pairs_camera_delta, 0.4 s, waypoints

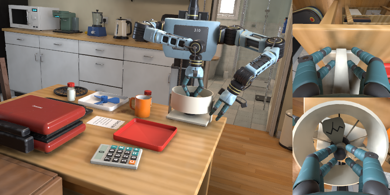R 221 -22 1313, -7 95 31, -99 -10 9, 19, tips 18 -17 131, 19 18 131, -19 18 131, -19 -17 131. L 332 78 1295, -46 78 43, -39 26 -88, 45, tips 19 31 131, 19 -30 131, -19 -21 131, -19 21 131. Base. Camera 498, 6 -95 -30

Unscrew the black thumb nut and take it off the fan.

R: position x=+1 y=+1 z=-1 rotation rx=+0.3 ry=-2.2 rz=-0.6 grip=-15 thumb thumb_x=+0 thumb_y=+9 thumb_z=+0 index index_x=+0 index_y=-7 index_z=+0 middle middle_x=+0 middle_y=-8 middle_z=+0 ring ring_x=+0 ring_y=+0 ring_z=+0 | L: position x=+0 y=+2 z=+1 rotation rx=+0.1 ry=+0.1 rz=-0.2 grip=+1 thumb thumb_x=+0 thumb_y=+0 thumb_z=+0 index index_x=+0 index_y=-1 index_z=+0 middle middle_x=+0 middle_y=+21 middle_z=-8 ring ring_x=+0 ring_y=-21 ring_z=-8 | base forward=+0 left=+0 turn_left=+0.0
